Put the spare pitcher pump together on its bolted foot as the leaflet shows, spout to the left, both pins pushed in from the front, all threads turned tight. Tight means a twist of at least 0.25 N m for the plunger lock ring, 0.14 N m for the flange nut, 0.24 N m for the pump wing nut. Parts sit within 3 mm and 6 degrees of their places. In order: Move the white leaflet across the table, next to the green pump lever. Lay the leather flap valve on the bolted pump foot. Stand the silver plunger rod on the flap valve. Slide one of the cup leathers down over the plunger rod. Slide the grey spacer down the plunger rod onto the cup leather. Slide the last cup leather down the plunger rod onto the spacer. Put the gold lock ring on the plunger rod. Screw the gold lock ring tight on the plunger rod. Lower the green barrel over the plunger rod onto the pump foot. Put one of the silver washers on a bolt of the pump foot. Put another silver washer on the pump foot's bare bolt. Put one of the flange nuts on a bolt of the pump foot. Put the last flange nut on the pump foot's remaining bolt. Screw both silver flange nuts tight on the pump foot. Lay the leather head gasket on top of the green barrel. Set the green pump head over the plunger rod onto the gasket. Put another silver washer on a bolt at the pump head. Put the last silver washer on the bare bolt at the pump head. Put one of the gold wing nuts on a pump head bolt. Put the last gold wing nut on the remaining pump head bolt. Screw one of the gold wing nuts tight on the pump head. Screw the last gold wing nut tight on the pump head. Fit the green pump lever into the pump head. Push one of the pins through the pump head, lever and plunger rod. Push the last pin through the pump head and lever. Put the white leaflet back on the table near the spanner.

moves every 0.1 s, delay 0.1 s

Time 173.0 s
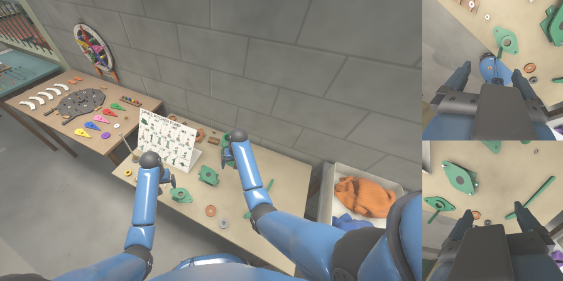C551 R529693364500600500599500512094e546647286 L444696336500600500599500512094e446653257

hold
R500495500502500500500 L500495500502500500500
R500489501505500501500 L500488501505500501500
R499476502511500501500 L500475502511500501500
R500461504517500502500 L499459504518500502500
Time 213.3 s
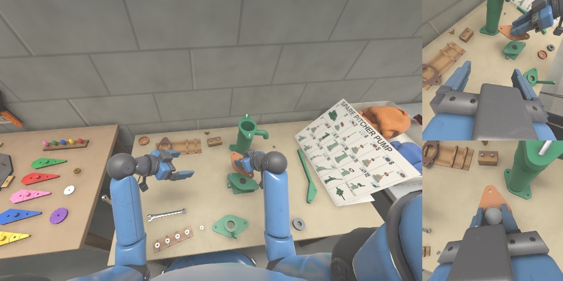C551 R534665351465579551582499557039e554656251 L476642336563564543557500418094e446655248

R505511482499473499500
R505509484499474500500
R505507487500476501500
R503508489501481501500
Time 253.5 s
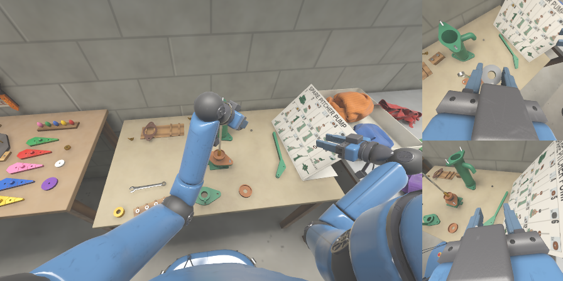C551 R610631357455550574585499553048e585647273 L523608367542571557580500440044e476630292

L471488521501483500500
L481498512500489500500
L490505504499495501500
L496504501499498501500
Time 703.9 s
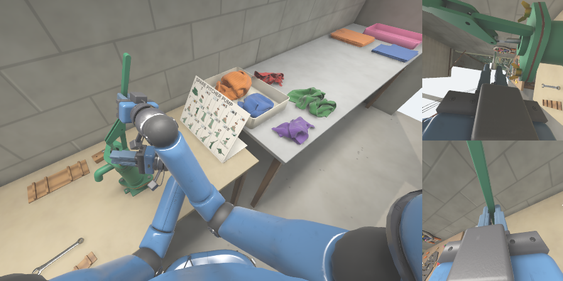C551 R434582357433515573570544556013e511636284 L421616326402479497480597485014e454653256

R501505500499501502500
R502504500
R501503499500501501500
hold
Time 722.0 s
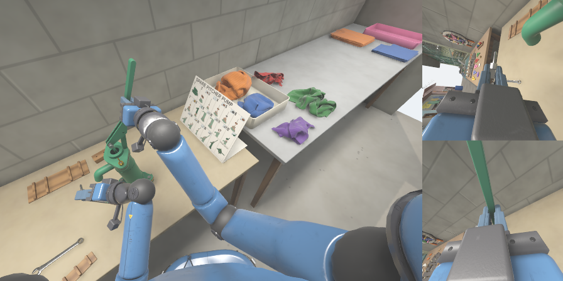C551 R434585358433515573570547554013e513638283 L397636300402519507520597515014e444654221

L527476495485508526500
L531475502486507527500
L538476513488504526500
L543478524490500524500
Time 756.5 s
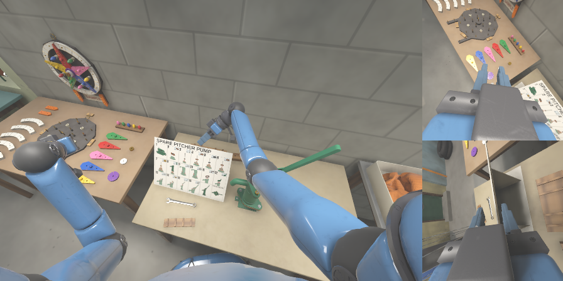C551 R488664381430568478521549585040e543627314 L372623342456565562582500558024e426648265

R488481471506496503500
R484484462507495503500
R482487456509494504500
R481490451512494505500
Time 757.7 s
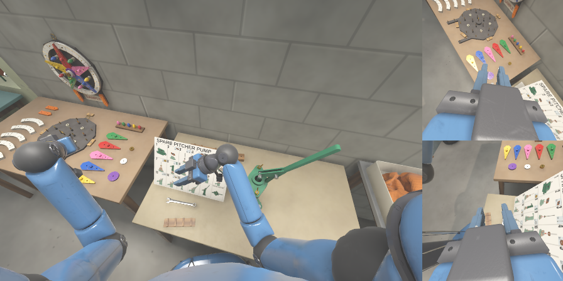C551 R466652322420560496492496600040e547654262 L372623342456564562582500558024e426648265

R496498487504498502500
R498499494
hold
hold
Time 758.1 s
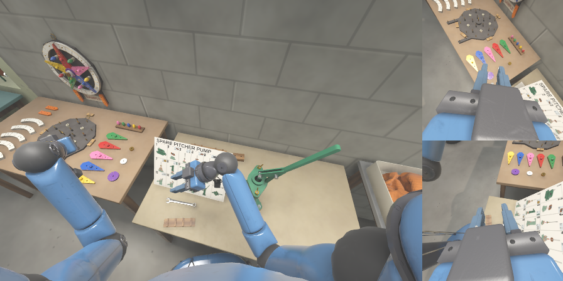C551 R465651318419559497491492599040e548655259 L372623342456565562582500558024e426648265

hold
hold
R500500500
hold
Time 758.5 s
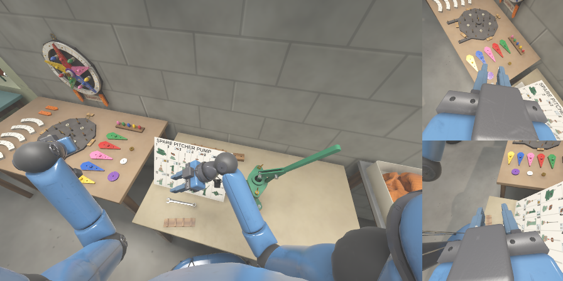C551 R465651318419559497490492599040e548655259 L372623342456565562582500558024e426648265

hold
R500500500
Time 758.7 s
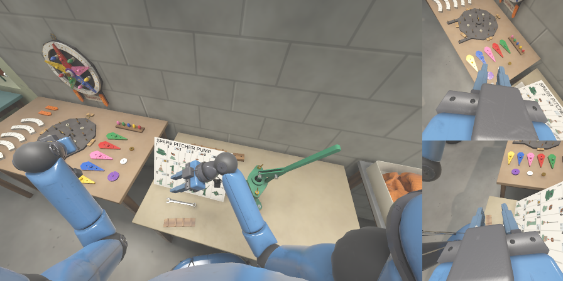C551 R465651318419559497490492599040e548655259 L372623342456565562582500558024e426648265

hold
hold
hold
hold
hold
R500500500
done
